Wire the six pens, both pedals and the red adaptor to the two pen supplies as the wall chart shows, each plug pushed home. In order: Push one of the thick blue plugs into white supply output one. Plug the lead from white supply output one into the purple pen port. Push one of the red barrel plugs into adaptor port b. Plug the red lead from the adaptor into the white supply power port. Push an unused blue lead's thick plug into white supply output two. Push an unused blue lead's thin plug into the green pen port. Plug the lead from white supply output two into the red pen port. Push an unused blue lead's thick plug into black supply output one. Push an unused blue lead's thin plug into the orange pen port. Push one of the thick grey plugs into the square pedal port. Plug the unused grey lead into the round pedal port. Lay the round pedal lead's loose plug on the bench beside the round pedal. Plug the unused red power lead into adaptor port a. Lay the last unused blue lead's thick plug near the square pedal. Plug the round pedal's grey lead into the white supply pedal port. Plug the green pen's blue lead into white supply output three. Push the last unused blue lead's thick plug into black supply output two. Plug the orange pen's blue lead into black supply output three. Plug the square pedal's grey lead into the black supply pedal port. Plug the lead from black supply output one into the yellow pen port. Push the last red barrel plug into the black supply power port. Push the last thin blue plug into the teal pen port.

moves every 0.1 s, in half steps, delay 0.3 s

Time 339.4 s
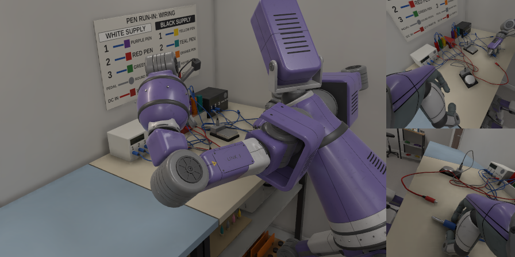C524 R567667581512596475410500457012t517528606i517566607m507543574r490540566e653606595 L493603484543590491534475409015t517474607i517432608m506456574r490460566e487597406

Rt500502501i500495501
Rt500502501
Rt500502500i501495500
R502504500t500499500i500499500
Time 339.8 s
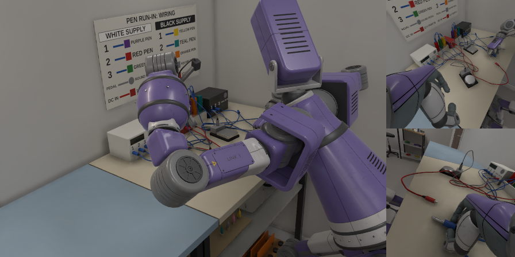C524 R567667581512596475410500457005t517532606i518560608m507543574r490540566e653606595 L493603484543590492534475409015t517474607i517432608m506456574r490460566e487597406

Rt501507497i502493496m500500498r500500499
R502502500t502515492i503486491m500500497r500500497
Rt503521488i504481487m500500497
Rt502517490i503484489m500500497r500500497
